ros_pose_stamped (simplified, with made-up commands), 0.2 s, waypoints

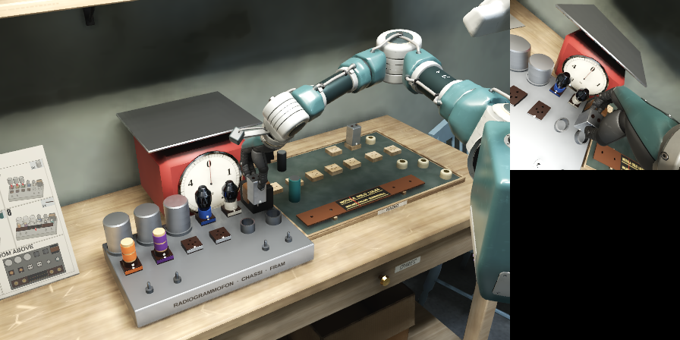R 542 -254 169, 0 0 -100, 71 -70 0, 29, tips 16 25 124, 23 69 125, 7 69 125, -10 43 56, -22 42 51. Base. Camera 233 736 779, 26 -83 -49, -96 -28 -3
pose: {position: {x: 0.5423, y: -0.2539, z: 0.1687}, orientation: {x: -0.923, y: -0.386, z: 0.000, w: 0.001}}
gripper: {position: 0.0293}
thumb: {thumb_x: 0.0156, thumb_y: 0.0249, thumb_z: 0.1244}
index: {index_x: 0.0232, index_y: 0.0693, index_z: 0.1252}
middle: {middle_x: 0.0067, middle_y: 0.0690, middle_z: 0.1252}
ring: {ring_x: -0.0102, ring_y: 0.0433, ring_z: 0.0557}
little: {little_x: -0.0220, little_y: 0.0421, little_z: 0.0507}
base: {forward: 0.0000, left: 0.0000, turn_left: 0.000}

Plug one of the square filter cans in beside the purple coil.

pose: {position: {x: 0.5811, y: -0.2104, z: 0.1759}, orientation: {x: -0.922, y: -0.386, z: -0.002, w: 0.001}}
gripper: {position: 0.0148}
thumb: {thumb_x: 0.0166, thumb_y: 0.0389, thumb_z: 0.1213}
index: {index_x: 0.0226, index_y: 0.0622, index_z: 0.1243}
middle: {middle_x: 0.0063, middle_y: 0.0623, middle_z: 0.1230}
ring: {ring_x: -0.0103, ring_y: 0.0436, ring_z: 0.0555}
little: {little_x: -0.0216, little_y: 0.0421, little_z: 0.0507}
base: {forward: 0.0001, left: 0.0001, turn_left: 0.000}
